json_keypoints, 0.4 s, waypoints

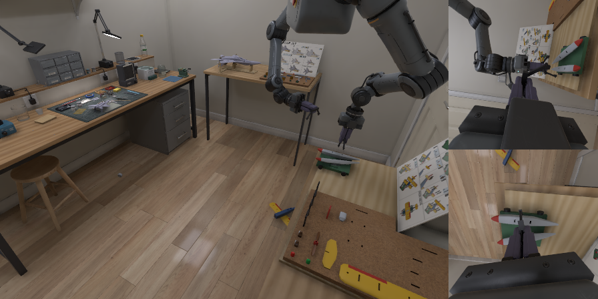R 225 -7 943, -10 -5 -99, 98 -18 -9, 9. L 96 117 1035, 65 -76 0, 0 0 -100, 9. Base. Camera -253 -1047 1534, -6 84 -55, 100 8 1
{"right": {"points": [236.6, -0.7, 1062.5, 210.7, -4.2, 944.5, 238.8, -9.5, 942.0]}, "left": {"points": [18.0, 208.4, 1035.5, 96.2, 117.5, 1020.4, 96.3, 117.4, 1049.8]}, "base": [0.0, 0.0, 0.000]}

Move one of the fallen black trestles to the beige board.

{"right": {"points": [233.1, -50.1, 1082.1, 212.1, -55.9, 963.7, 227.9, -68.2, 963.2]}, "left": {"points": [18.1, 208.3, 1035.5, 96.3, 117.3, 1025.2, 96.4, 117.3, 1045.2]}}
